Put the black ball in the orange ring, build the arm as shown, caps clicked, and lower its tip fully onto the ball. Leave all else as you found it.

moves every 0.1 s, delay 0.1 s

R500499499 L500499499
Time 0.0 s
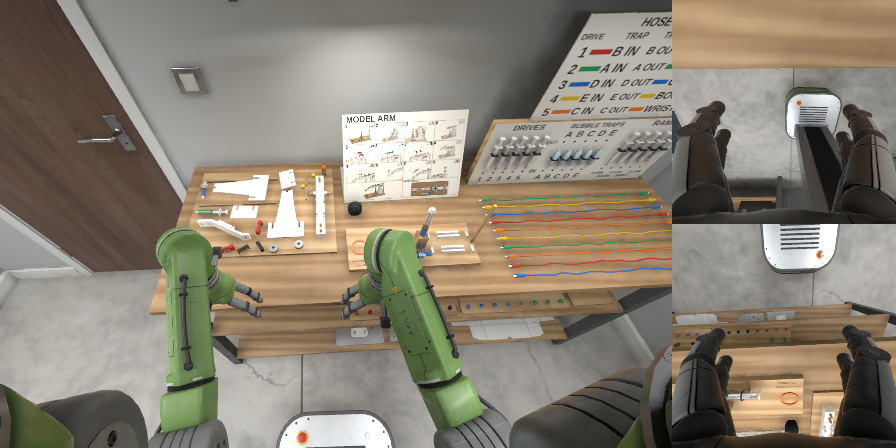C553 R526674319500600500400500497126t518426647i518574647m482574647r482426647e551627248 L437674319500600500600500503126t518574647i518426647m482426647r482574647e452629245 E498553

R501499500
R502499503501499499500
R505499507503498498500
R508498512505497497500
R512497518507495496500
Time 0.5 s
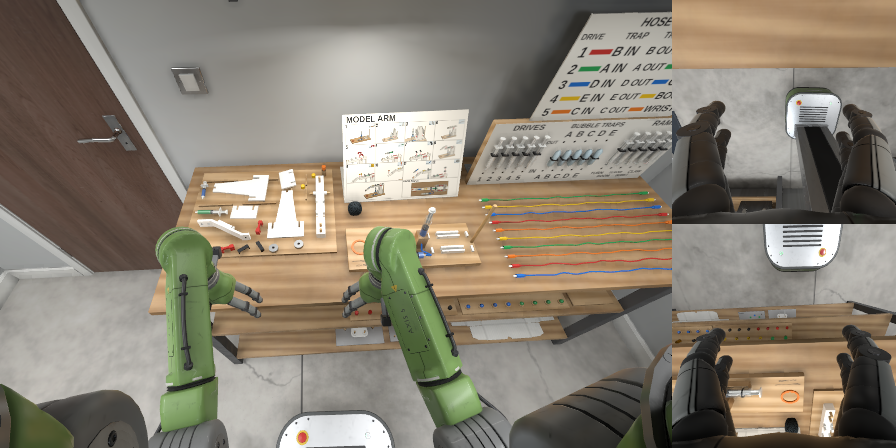C553 R527674321502600502400502496126t518426647i518574647m482574647r482426647e551627249 L437674319500600500600500503126t518574647i518426647m482426647r482574647e452629245 E498553

R515495524509494494500
R518492529511493492500e498499506
R522489534512492490500e498498507
R525485539514491488500e498499509
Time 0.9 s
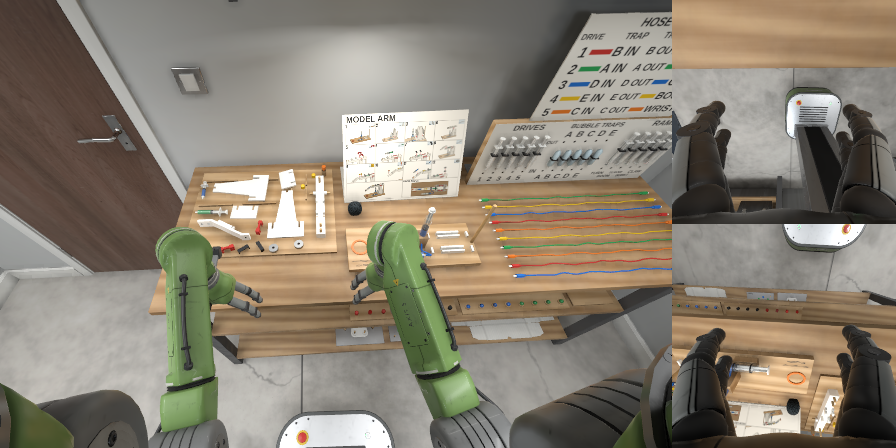C553 R533672332509599514401511488126t518426647i518574647m482574647r482426647e550627251 L437674319500600500600500503126t518574647i518426647m482426647r482574647e452629245 E498553

R528482543515489486500e498500509
R530476547516488484500e498499511
R532470549517488482500e498498511
R533463550518487479500e499498512
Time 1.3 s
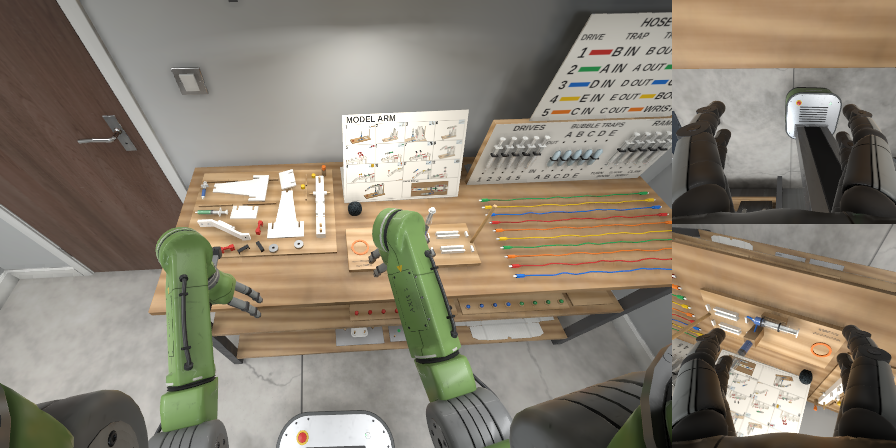C553 R545664351524590537409534477126t518426647i518574647m482574647r482426647e549626256 L437674319500600500600500503126t518574647i518426647m482426647r482574647e452629245 E498553

R534455551518487476500e499499513
R533448551518487474500e499498515
R532441550518486472500e500497515
R530435548518486469500e501497515
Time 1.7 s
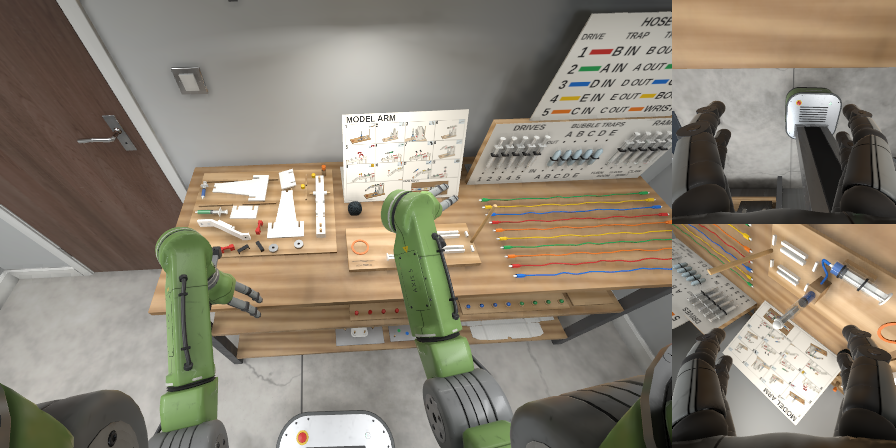C553 R560645375541566563431567474126t518426647i518574647m482574647r482426647e548625263 L437674318500600500600500503126t518574647i518426647m482426647r482574647e452629245 E498553

R527429544518487466500e502496515
R522423539518488464500
R517419534517489462500
R511418529516490460500
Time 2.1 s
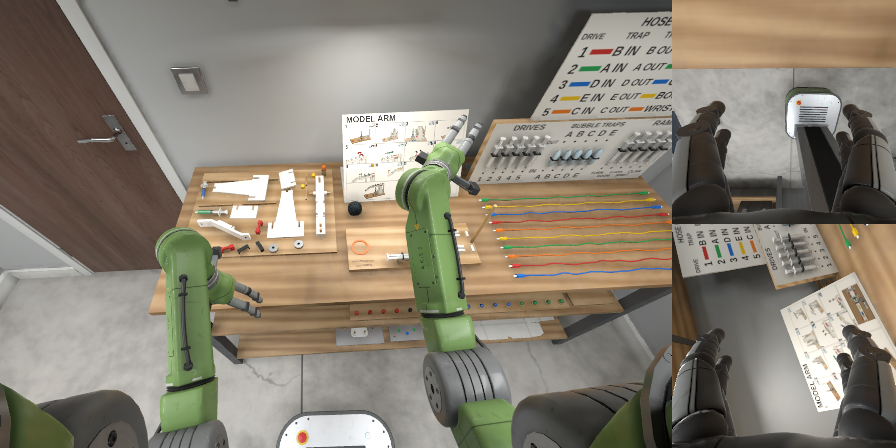C553 R572613395549525584476596485126t518426647i518574647m482574647r482426647e549623270 L437674318500600500600500503126t518574647i518426647m482426647r482574647e452629245 E498553

R504418523515491459500
R498419517514492457500
R492424512513493455500
R486430508513495454500
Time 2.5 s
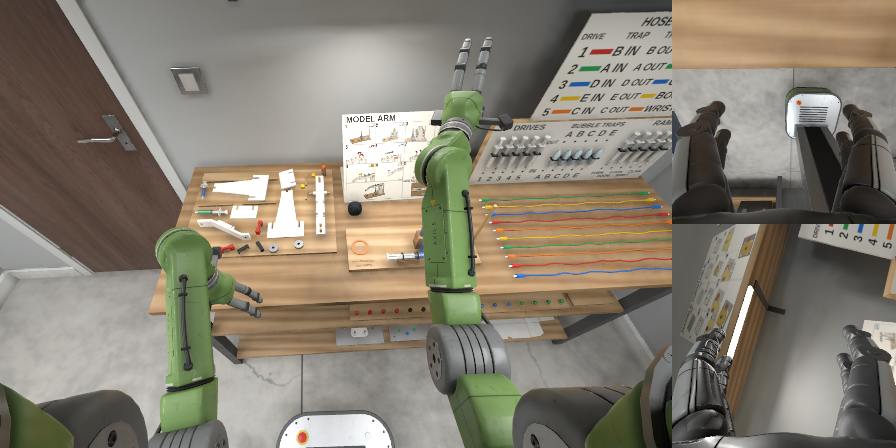C553 R574577407538479590537593506126t518426647i518574647m482574647r482426647e551620279 L437674318500600500600500503126t518574647i518426647m482426647r482574647e452629245 E498553

R480437503513496454500
R476445500512497454500
R474455498511497454500 L500500499
R472466497510498455500
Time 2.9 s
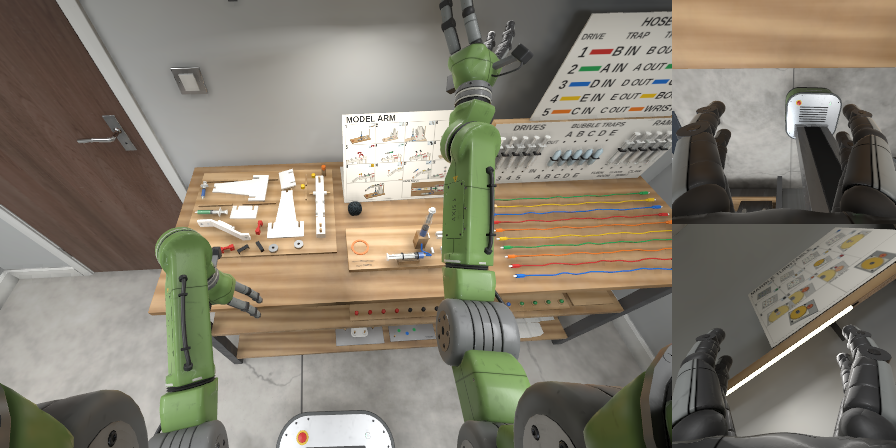C553 R565549409507447585586547522126t518426647i518574647m482574647r482426647e555614287 L437674318500600500600500503126t518574647i518426647m482426647r482574647e452629245 E498553

R473476496509499455500e513486515
R474484495509499455500e513483513
R477494494508499457500e514485514
R481503494507499458500e514485512
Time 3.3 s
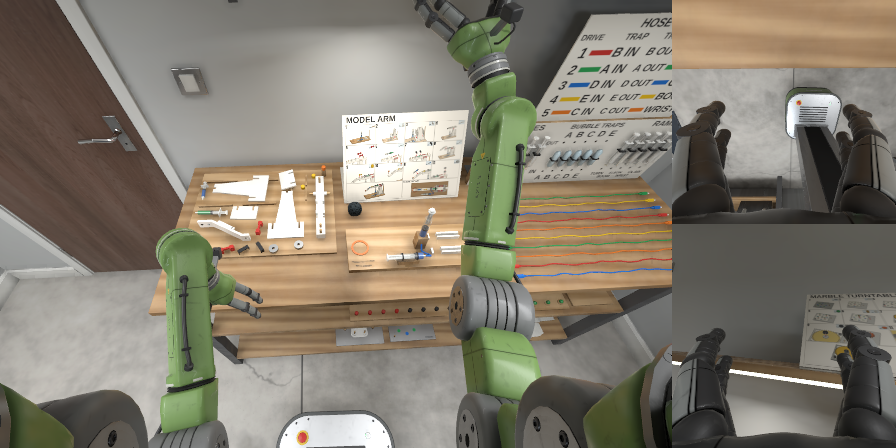C553 R552538408468444577595480525126t518426647i518574647m482574647r482426647e560609293 L437674318500600500600500503126t518574647i518426647m482426647r482574647e452630245 E498553

R486508495507499459500e514484513
R491513495506499461500e514485512
R496518495505499462500e514484509
R501520495504498465500e513483508
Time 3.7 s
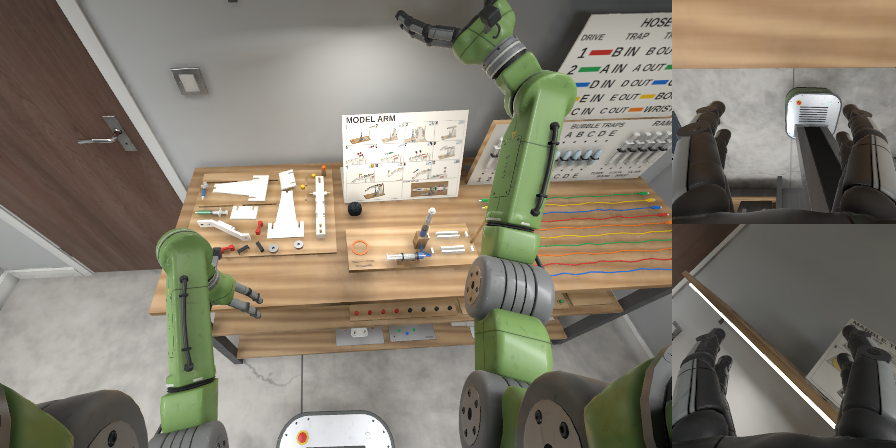C553 R545542406440464571566427520126t518426647i518574647m482574647r482426647e566604297 L437674318500600500600500503126t518574647i518426647m482426647r482574647e452630245 E498553

R506521494503498467500
R509522494502498469500
R511521494502498472500
R514520494501498474500
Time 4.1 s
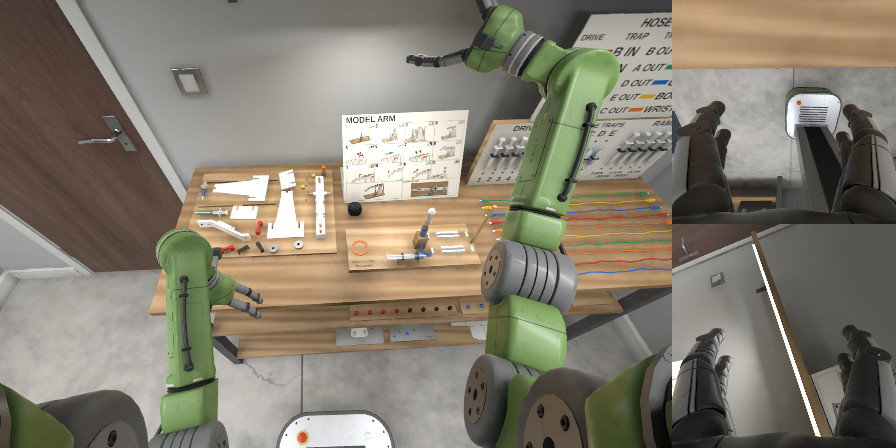C553 R547553405428494569522404515126t518426647i518574647m482574647r482426647e571598300 L437674318500600500600500503126t518574647i518426647m482426647r482574647e452630245 E498553

R515519494500498477500
R515516494500498480500
R514514494500498482500
R513511494500498485500
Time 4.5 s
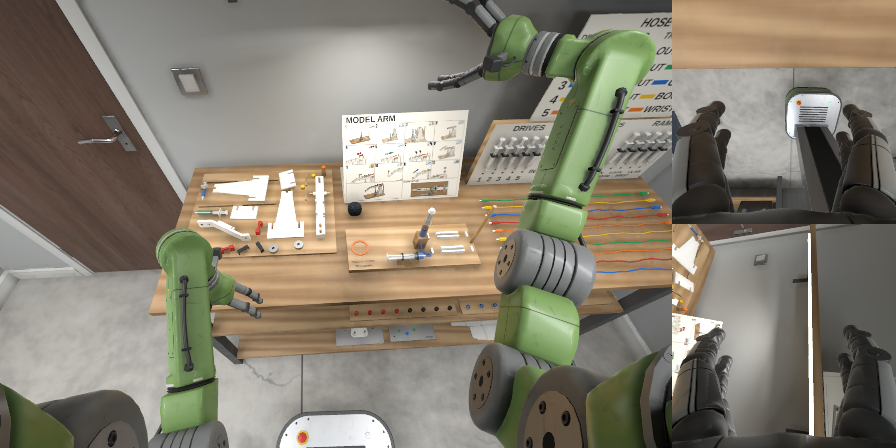C553 R553562403428518567488402514126t518426647i518574647m482574647r482426647e574594301 L437674318500600500600500503126t518574647i518426647m482426647r482574647e452630245 E498553

R511508495499499488500
R508506496499499491500
R505504497500499494500
R503501497
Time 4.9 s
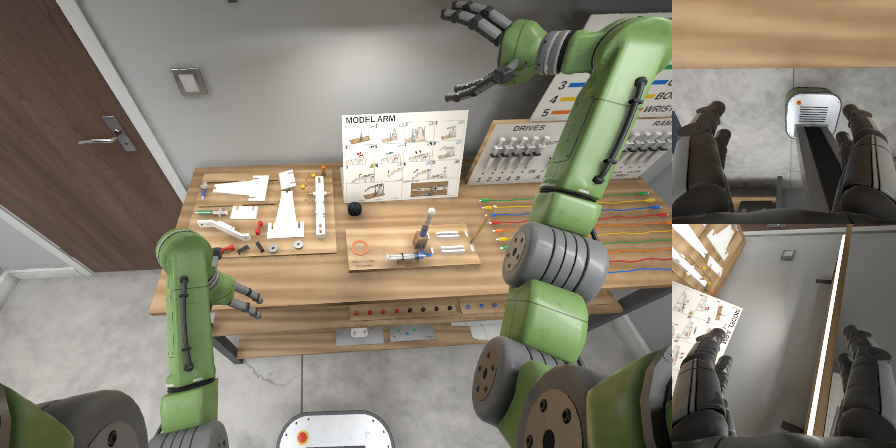C553 R559567401431532565469406514126t518426647i518574647m482574647r482426647e576591302 L437674318500600500600500503126t518574647i518426647m482426647r482574647e452630245 E498553

R501499498500500499500
hold
hold
hold
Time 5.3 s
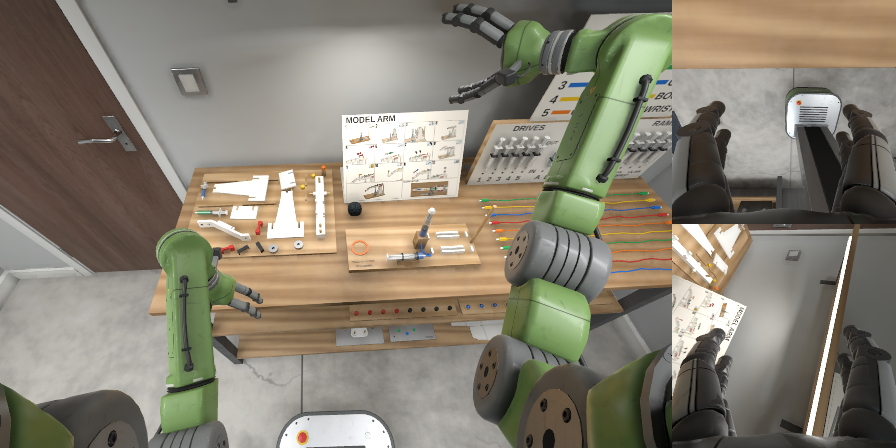C553 R560567401432534565467407513126t518426647i518574647m482574647r482426647e577591302 L437674318500600500600500503126t518574647i518426647m482426647r482574647e452630245 E498553

hold
R499499498
R498499497
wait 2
L497498509501513500500t500499500i500501500m500501500r500499500
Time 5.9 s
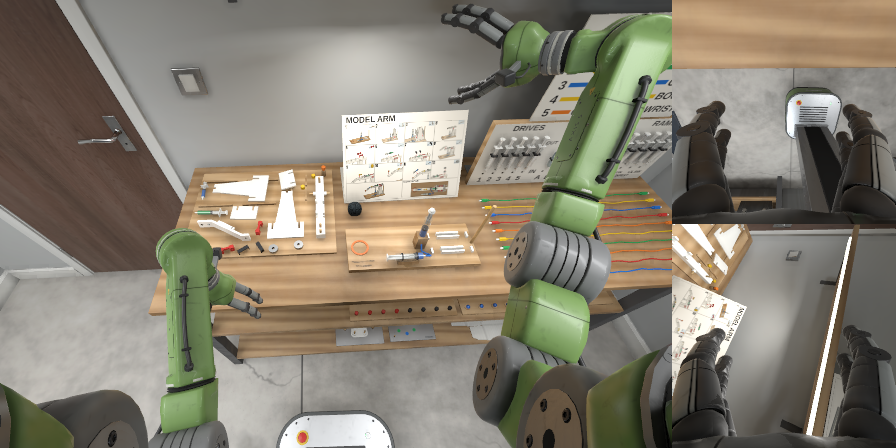C553 R559567400432534565467407513126t518426647i518574647m482574647r482426647e577591302 L437674318500600500600500503126t518574647i518426647m482426647r482574647e452630245 E498553

L494497519501527500500t500493500i500507500m500507500r500493500
R499499499 L492496523501532501500t500488500i500512500m500512500r500488500
L492496523501532501500t500489500i500511500m500511500r500489500
Re500499501 L492495523501531501500t500491500i500511500m500511500r500489500e494506526
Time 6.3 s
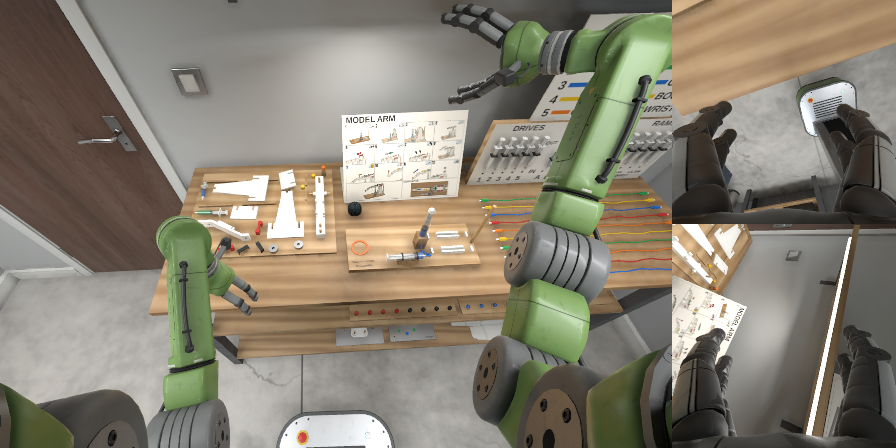C553 R559567400432534565467407513126t518426647i518574647m482574647r482426647e577591302 L434673326499600501594501466113t518565647i518435647m482435647r482565647e451630251 E498553

L493495522501531501500t500494500i500511500m500511500r500489500
L493496522501532501500t500495500i500511500m500511500r500489500
L492495523501532501500t500495500i500511500m500511500r500489500
L492496522501531502500t500493500i500511500m500511500r500489500
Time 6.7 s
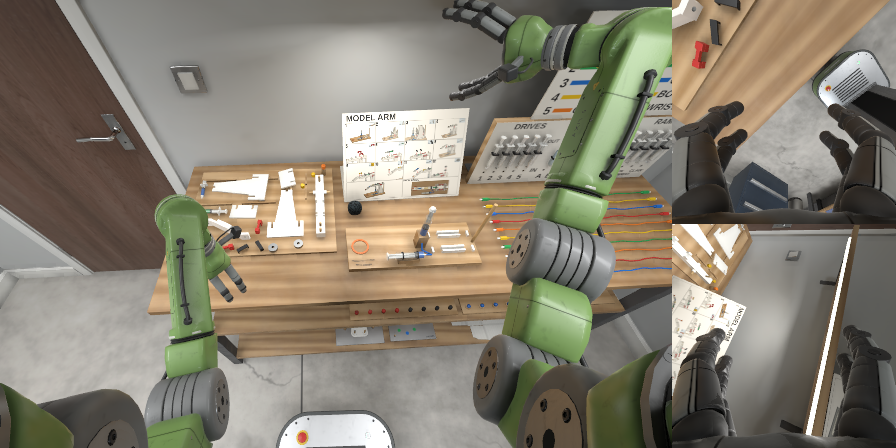C553 R559565400432534565467407513126t518426647i518574647m482574647r482426647e577589302 L431670337499600502567502426092t518556647i518448647m482448647r482552647e448630262 E498553

L493495522501531502500t500492500i500504500m500504500r500496500
L493496523501531502500t500492500i500505500m500505500r500495500
L493496523501531502500t500492500
L493495522501532502500t500495500i500514499m500514499r500486499
